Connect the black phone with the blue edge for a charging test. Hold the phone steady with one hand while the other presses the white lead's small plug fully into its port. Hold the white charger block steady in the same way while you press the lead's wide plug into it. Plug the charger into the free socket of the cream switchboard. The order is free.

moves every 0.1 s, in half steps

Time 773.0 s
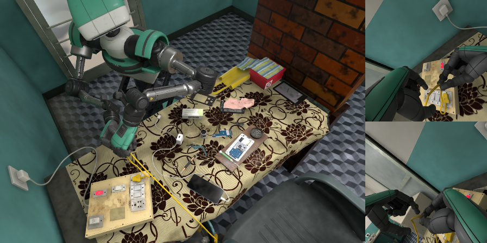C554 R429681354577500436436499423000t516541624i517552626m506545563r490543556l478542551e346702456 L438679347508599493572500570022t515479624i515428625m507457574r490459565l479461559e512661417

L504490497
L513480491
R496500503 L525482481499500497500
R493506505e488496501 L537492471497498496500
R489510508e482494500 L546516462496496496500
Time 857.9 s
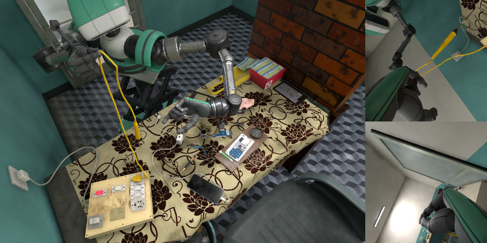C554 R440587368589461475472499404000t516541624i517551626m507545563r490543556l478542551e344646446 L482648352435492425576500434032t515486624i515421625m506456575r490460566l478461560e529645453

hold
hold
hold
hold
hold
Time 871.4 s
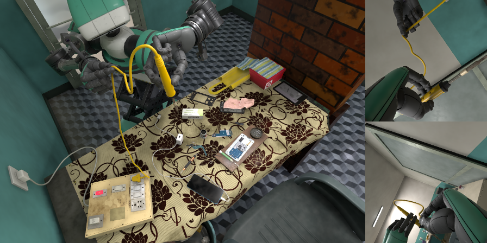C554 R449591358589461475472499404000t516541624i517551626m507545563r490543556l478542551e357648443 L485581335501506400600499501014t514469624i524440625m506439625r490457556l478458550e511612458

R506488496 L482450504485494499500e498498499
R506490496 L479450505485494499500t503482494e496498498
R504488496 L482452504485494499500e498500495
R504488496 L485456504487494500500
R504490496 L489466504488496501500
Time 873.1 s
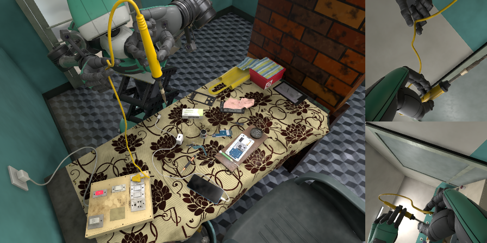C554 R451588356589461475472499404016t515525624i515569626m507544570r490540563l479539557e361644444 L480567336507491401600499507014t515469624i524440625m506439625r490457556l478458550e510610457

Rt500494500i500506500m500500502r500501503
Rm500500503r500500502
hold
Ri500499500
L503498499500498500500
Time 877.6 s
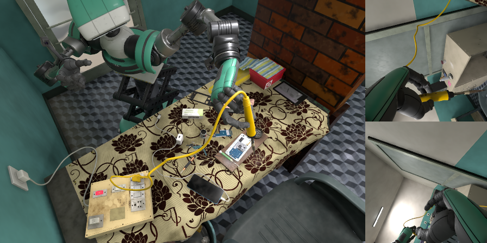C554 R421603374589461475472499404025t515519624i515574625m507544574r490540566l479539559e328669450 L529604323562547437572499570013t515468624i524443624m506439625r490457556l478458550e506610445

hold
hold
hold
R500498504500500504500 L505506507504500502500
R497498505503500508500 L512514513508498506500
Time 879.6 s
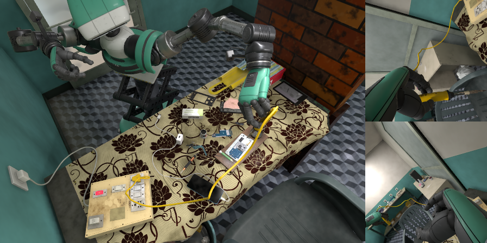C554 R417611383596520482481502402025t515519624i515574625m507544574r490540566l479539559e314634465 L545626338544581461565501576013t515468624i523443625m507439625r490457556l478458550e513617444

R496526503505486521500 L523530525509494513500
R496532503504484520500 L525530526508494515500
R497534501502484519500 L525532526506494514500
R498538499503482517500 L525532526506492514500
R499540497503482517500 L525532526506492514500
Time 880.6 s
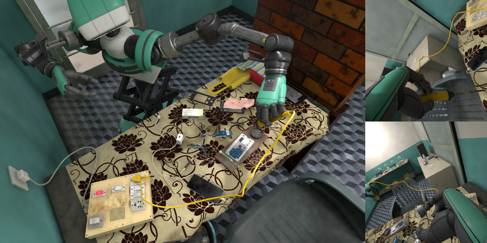C554 R415632382587548512512503401025t515519624i515574625m507544574r490540566l479539559e317646457 L558644352526593475553508585013t515468624i524442625m507439626r490457556l478458550e521626451

R499552488495478511500 L526534529504492515500
R499550488495480511500 L527534527504492513500
R501544489494482508500 L527534527504490513500
R502536492495484506500 L526532529504490515500
R499530493496488504500 L524530528503492513500
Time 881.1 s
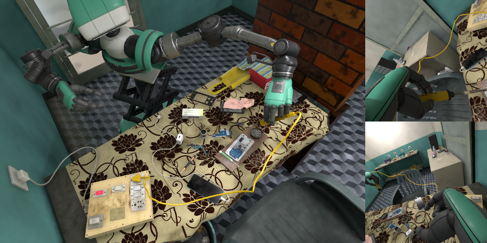C554 R415645380580556524528501404025t515519624i515574625m507544574r490540566l479539559e322654453 L565653360515597479544512589013t515468624i524442625m507439626r490457556l478458550e524630454

R500520496498492504500 L519524521502494510500
R499512497498494504500 L513516515501494507500
R498506499 L507508508
R500502500 L503502504502500501500
hold
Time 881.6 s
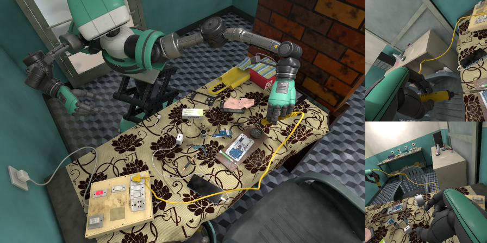C554 R415648379577558527533500406025t515519624i515574625m507544574r490540566l479539559e323655452 L568658363510598481540513591013t515468624i524442625m507439626r490457556l478458550e525633455

hold
hold
hold
Lm498512494
hold
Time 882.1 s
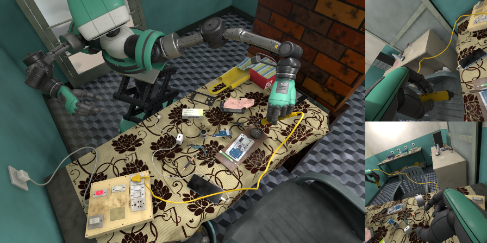C554 R415648379577558527533500406025t515519624i515574625m507544574r490540566l479539559e323655452 L568658363510598481540513591013t515468624i524442625m507439626r490457556l478458550e525633455

hold
hold
hold
hold
hold
L505506507499496502500
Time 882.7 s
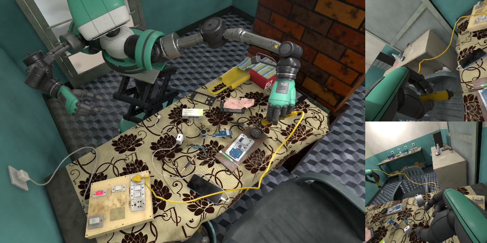C554 R415648379577558527533500406025t515519624i515574625m507544574r490540566l479539559e323655452 L568658363510598481540513591012t515468624i524442625m505439625r490457556l478458550e525633455

L512516513497492505500
L518526518496490507500
L521530520496488507500
L521530520499486506500
L521530521499486506500
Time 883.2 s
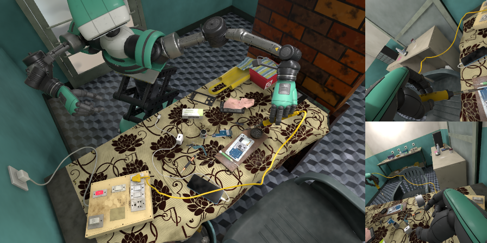C554 R415648379577558527533500406025t515519624i515574625m507544574r490540566l479539559e323655452 L572664367507598480531517594012t515468624i524442625m505439625r490457556l478458550e527635460

L521530521498488508500
L522530522496488507500
L522530522496488507500
L521530521499486506500
L521530520498486508500t500483494i499504498m501512494
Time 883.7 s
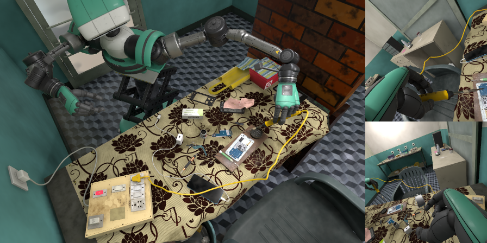C554 R415648379577558527533500406025t515519624i515574625m507544574r490540566l479539559e323655452 L578672373502598479519520596012t515468624i524442625m505439625r490457556l478458550e528638466

L521530520498488508500
L523528521497488505500
L521526520497488505500
L521526520497486505500
L521524520497486505500
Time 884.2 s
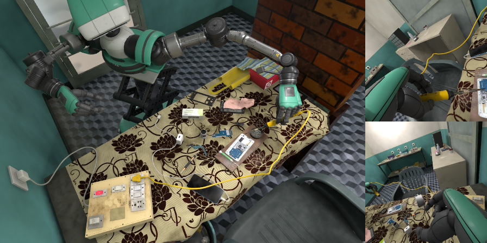C554 R415648379577558527533500406025t515519624i515574625m507544574r490540566l479539559e323655452 L584680377499597477506523597013t515468624i524442625m506439625r490457556l478458550e529641469

L521524520497486505500
L522522518497486505500
L521520515497486505500e504518509
L521518515497486505500e504518509
L521518515497486505500e503514508
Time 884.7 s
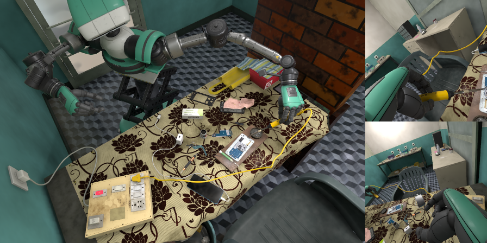C554 R415648379577558527533500406025t515519624i515574625m507544574r490540566l479539559e323656452 L589686381497597474493526596013t515468624i524442625m506439625r490457556l478458550e530645472

L523514516496486504500e503508508
L523514516496486503500
L522512513496486503500
L521514513496486503500
L521512511496486503500
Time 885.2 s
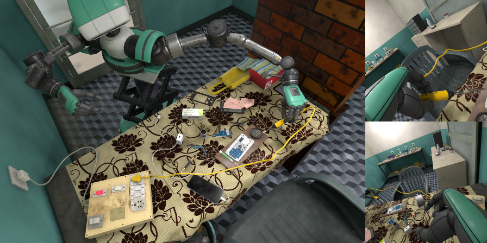C554 R415648379577558527533500406025t515519624i515574625m507544574r490540566l479539559e323655452 L595690385497595470480528594013t515468624i524442625m506439625r490457556l478458550e530647475

L521512513496486503500
L521512513496486503500
L521512513496486503500
L521510511496486503500
L518508509496488503500
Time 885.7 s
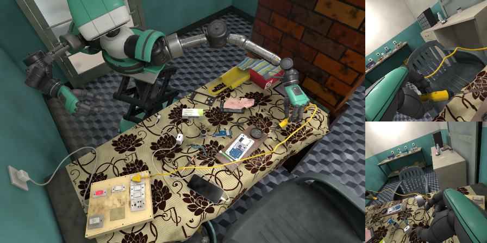C554 R415648379577558527533500406025t515519624i515574625m507544574r490540566l479539559e323655452 L601694388498594467467531589013t515468624i524442625m506439625r490457556l478458550e530649476

L512506508498492504500t499482494i500503499m499513493
L504502504499496502500
hold
hold
hold
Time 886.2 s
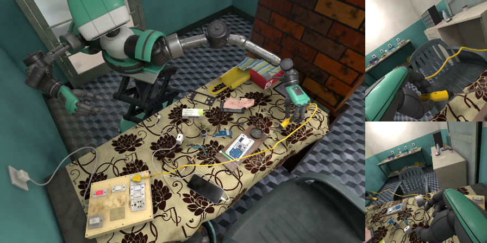C554 R415648379577558527533500406025t515519624i515574625m507544574r490540566l479539559e323655452 L602694389498594466464531588013t515468624i524442624m506440625r490457556l478458550e530649476

hold
L500506500499500502500
L499514502500498504500
L497518501500498509500
L497518501500498509500
L498520499498498508500
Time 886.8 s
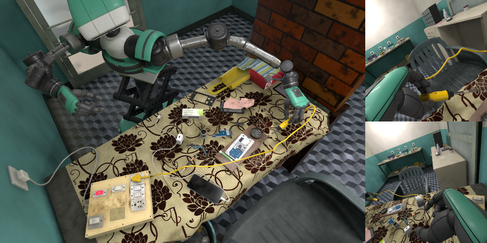C554 R415648379577558527533500406025t515519624i515574625m507544574r490540566l479539559e323655452 L602697389494594466461530587013t515468624i524442624m506440625r490457556l478458550e531651475

L497520501498498508500
L497520501498500508500
L499520502501500507500
L498520499501498507500
L497520501498498508500
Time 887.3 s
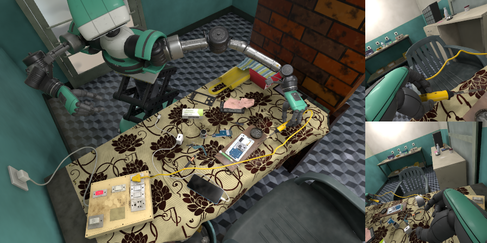C554 R415648379577558527533500406025t515519624i515574625m507544574r490540566l479539559e323655452 L601704389488593465458527587013t515468624i524442624m506440625r490457556l478458550e531654473

L499520502498498508500t501482494i499502500
L499520502498498508500
L497520501500498509500
L497520501500498509500
L497520501501498507500
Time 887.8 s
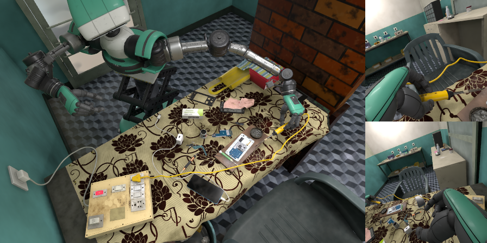C554 R415648379577558527533500406025t515519624i515574625m507544574r490540566l479539559e323655452 L600709389481591464455524586013t515468624i524442625m506440625r490457556l478458550e532658471

L497518501499498506500
L497516501499498506500
L500512500499498506500
L500508500
hold
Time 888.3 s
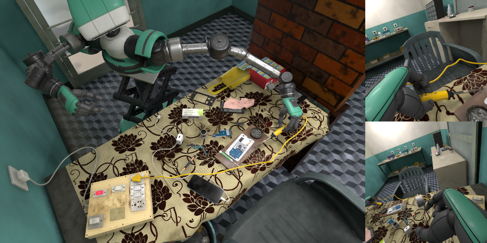C554 R415648379577558527533500406025t515519624i515574625m507544574r490540566l479539559e323655452 L600713389477590463452522585013t515468624i524442625m506440625r490457556l478458550e532660470

hold
hold
hold
hold
hold
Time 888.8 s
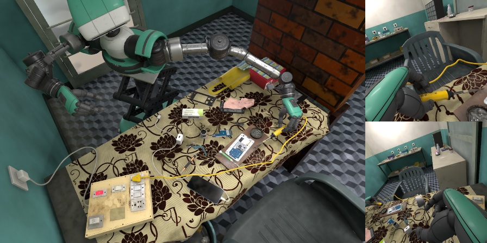C554 R415648379577558527533500406025t515519624i515574625m507544574r490540566l479539559e323655452 L600713389477590463452522585013t515468624i524442625m506440625r490457556l478458550e532660470

L502504501
L502512501
L502518501
L503518504
L503516504
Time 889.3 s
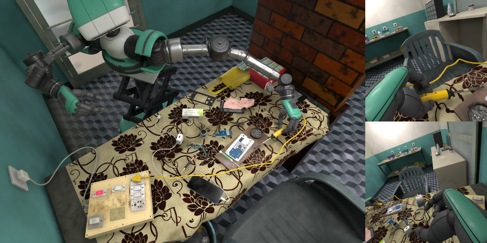C554 R415648379577558527533500406025t515519624i515574625m507544574r490540566l479539559e323655452 L600716389477590463452522585013t515468624i524442625m506440625r490457556l478458550e532662469

L504516502
L504518502
L504518502
L504518502
L504518502
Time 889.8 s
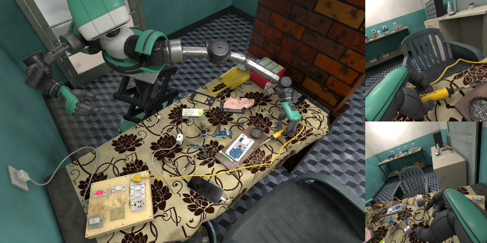C554 R415648379577558527533500406025t515519624i515574625m507544574r490540566l479539559e323655452 L601722390477590463452522585013t516468624i524442625m506440625r490457556l478458550e532666467

L504518502
L504518502
L502516501
L502514501t499481493
hold
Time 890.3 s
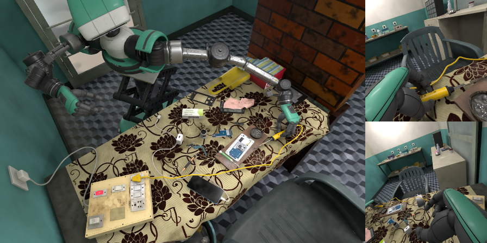C554 R415648379577558527533500406025t515519624i515574625m507544574r490540566l479539559e323655452 L602726390476590463452522585013t516468624i524441625m506439625r490457556l478458550e532669464

hold
L502500501
Lt498482494
hold
hold
hold
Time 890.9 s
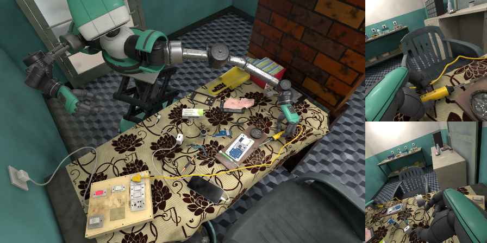C554 R415648379577558527533500406025t515519624i515574625m507544574r490540566l479539559e323655452 L602726390476590463452522585013t516468624i524441625m506439625r490457556l478458550e531669464

hold
L503502499
hold
hold
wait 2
L502504501
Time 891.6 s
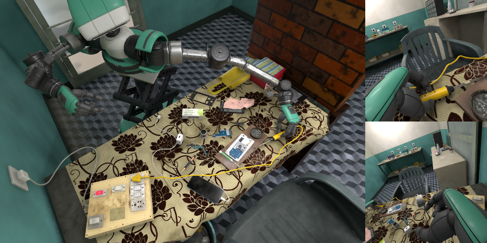C554 R415648379577558527533500406025t515519624i515574625m507544574r490540566l479539559e323655452 L602726390476590463452522585013t516468624i524441625m506439625r490457556l478458550e531670463

L502506501t497482493
L500508500
L499506502
L501506503
L502506501
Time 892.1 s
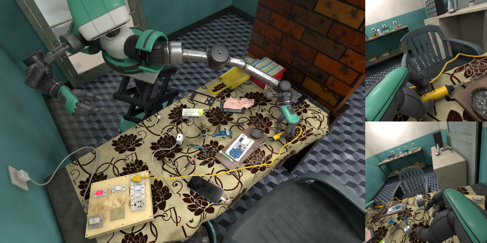C554 R415648379577558527533500406025t515519624i515574625m507544574r490540566l479539559e323655452 L602728390476590463452522585013t516468624i524441625m506439626r490457556l478458550e531671463

L500508500
L500508500
L500500500500500500500
hold
Lt496483494m500514492
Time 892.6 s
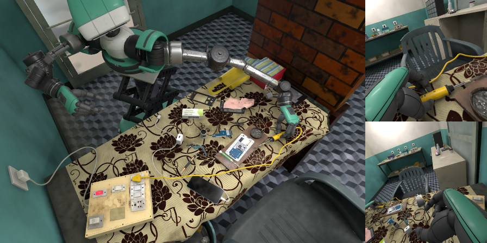C554 R415648379577558527533500406025t515519624i515574625m507544574r490540566l479539559e323655452 L602729390476589462452522585013t516468624i524441625m506439626r490457556l478458550e531671463

hold
hold
hold
L502500501t496485495m498512494
L502500501502502496500t498494498i500501500m499505498
Lt500501500i500499500m501500500
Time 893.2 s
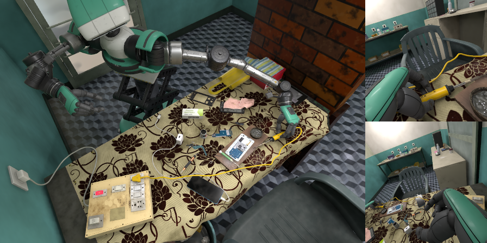C554 R415648379577558527533500406025t515519624i515574625m507544574r490540566l479539559e323655452 L602728390476590463452522585014t516468624i524441625m506439626r490457556l478458550e531671462

Lm501499500
Lt500501500i500498500m501498499
Lt500502500i500497500m500498499
Lt500504500i500495500m500496499
Lm500497500
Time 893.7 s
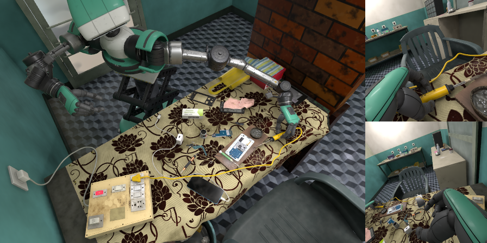C554 R415648379577558527533500406025t515519624i515574625m507544574r490540566l479539559e323655452 L602728390477590463453522585019t516471624i524438625m507436626r490457556l478458550e531671462

hold
Lt499502500
Lt499502500
hold
Lt499502500i500501500
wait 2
L500488500t499502501
L500476500
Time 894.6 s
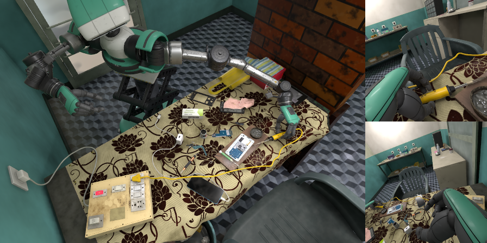C554 R415648379577558527533500406025t515519624i515574625m507544574r490540566l479539559e323655452 L602728390477590463453522585024t516474624i524436625m507433626r490457556l478458550e531670463

L499466502t499500501i500498501m500499500r500501502l500501502
L495460502m499500500r500503504l500501503
L490452506i500498500r500502506l501502506
L484444510r500501503l501501503
L479438510r500500502
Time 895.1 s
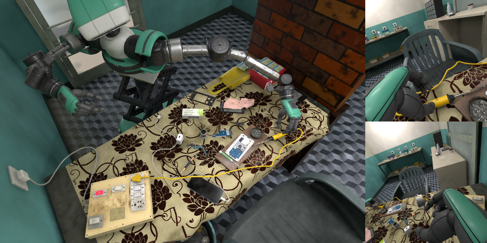C554 R415648379577558527533500406025t515519624i515574625m507544574r490540566l479539559e323655452 L601717391477590464453522585026t515474625i524434625m507433626r490460562l479460555e532662470

L479438510r500500502l501501503
L482452509
L487468507r500500502
L494486504r500500502l500500502
Lr500500502
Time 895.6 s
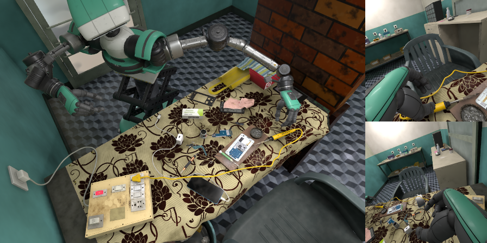C554 R415648379577558527533500406025t515519624i515574625m507544574r490540566l479539559e323655452 L597706393477590463453523585026t515474625i524433625m506433626r490460564l479461558e531653477

L500500500
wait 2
Rt500497501i500505501
Rt500488502i500515502
Rt500477500i500524500
Rt500474498i500524497
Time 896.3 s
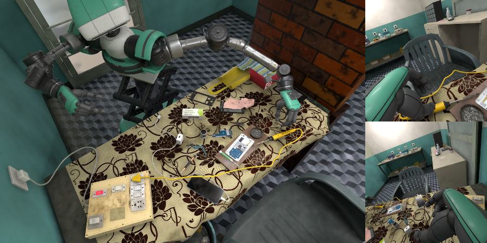C554 R415648379577558527533500406038t515511626i515585627m507544574r490540566l479539559e323655452 L597706393477590463453522585026t515474625i524433625m506433626r490460566l479461559e531653477

Rt500481497i500516497
hold
hold
hold
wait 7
R505508507497496501500t500508501i500491502 L483496503499504502500t500504500i500496501m500496500
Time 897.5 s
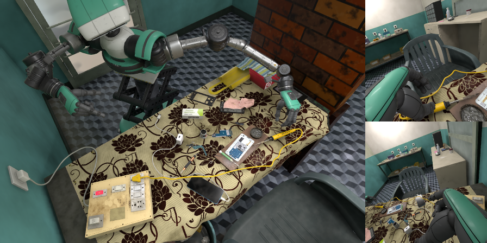C554 R415648379577558527533500406071t515488623i515606624m507544574r490540566l479539559e323655452 L597706393477590463453522585026t515474625i524433625m506433626r490460566l479461559e531653477

R514520516496492504500t500514501i500485502 L464494504499510502500t500509500i500490501m500490500
R523536530492486507500t500514499i500484497 L438490507497518501500t500514500i500486500m500486500
R530546538491480509500t500511494i500489492 L418486508496526503500t500513500i500487500m500487500
R537558543488476510500t500511488i500490485 L404484508496530503500e486492551
R542564546487474512500t501511485i501489486 L398484507497532505500i500496500
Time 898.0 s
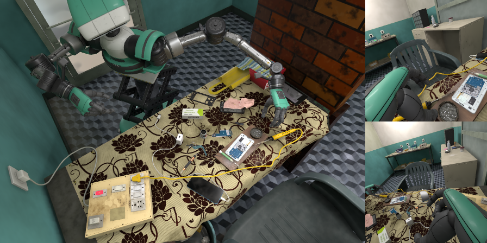C554 R420656386570563532544497410043t515506621i515585619m507544574r490540566l479539559e324660451 L582704394470589466465523591055t515488625i524418626m507418626r490460566l479461559e528650487

R541566547487474512500t501510488i501489491 L396486506497532505500
R541568547487474512500t502512493i502490496 L394490505499530506500
R542570546487474512500t501510497i501494499e513520493 L394490501502530505500
R540570545487474512500t500504499i500495500 L394492498504530506500
R538570544487476512500i500497500 L394496496504530509500e492476503
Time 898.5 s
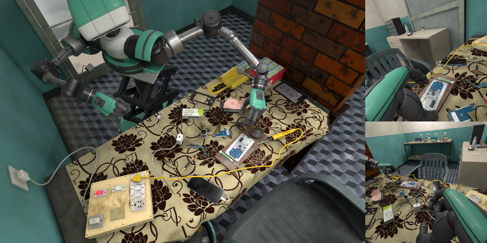C554 R431677399553575539566493425018t517524606i517569608m507544574r490540566l479539559e327667450 L552701396458588476492522597060t515490625i524416626m507416626r490460566l479461559e524646495

R539570542487476512500t500499500 L394498494506528510500e493460492
R541570543487476512500t500502500 L394502492508526511500e496462485
R539574542489476513500t500501500i500498500 L396504488508526511500
R538574541489476513500t500504499i501495498m500500499r500501498l500501499 L396508484510524512500
R538574539487476512500t500501500i500499500m500500501r500501500l500500501e530516490 L395512481512522513500
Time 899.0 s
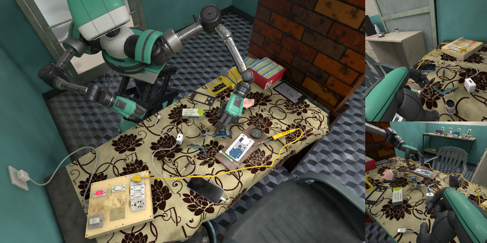C554 R441696410535584541581494442015t517525606i517566607m507544574r490540566l479539559e333673448 L524702394447584494513516598060t515490625i524416626m507416626r490460566l479461559e524638491

R538574539487476512500t501501500i500502500l500500501e530496490 L397516477514520516500
R538574539489476513500r500500501e532494489 L399518474515520519500
R535570538490478511500e534504490 L404522472515516519500
R530568533491480509500 L410528470517514520500
R524556528492484507500 L421526469515510519500
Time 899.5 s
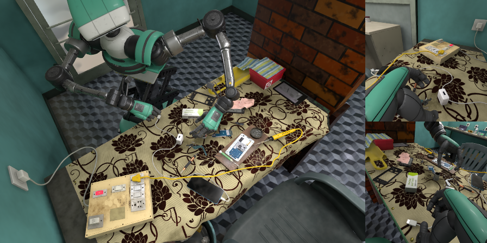C554 R450715420518591538592498461014t518526606i517567607m507544575r490541566l478539560e342674445 L498707388435574514527505596060t515490625i524416626m507416626r490460566l479461559e527639478

R522544522492486507500e527522500 L437522475513508515500
R516530517496490504500e520518501 L457516483508504511500
R510520512496494503500 L474510489505502507500
L487504496
hold
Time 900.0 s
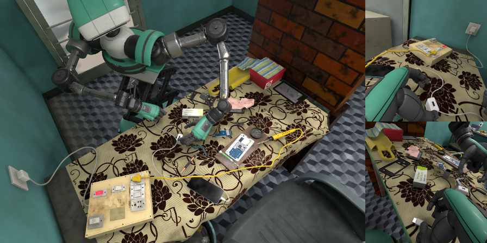C554 R453723423512593536595500468014t518526606i517568607m507544575r490541566l478539560e346678445 L487711385429567523531500595060t515490625i524416626m507416626r490460566l479461559e529642469

L500498500500500500500
hold
R500500500 L500500500
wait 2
R500502500
hold
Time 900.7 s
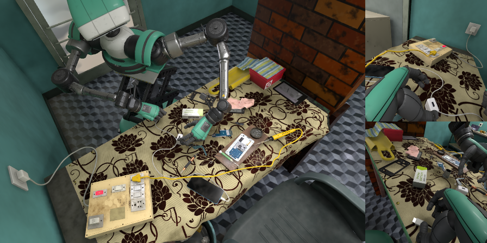C554 R453723423512593535595500468014t518526606i517568607m507544575r490541566l478539560e346678445 L487711384429567523531500595060t515490625i524416626m507416626r490460566l479461559e529642469

R500500500
hold
hold
R500512500499500502500 L494512504
R498526499 L487528507502500501500
R498536499e501528507 L481544511
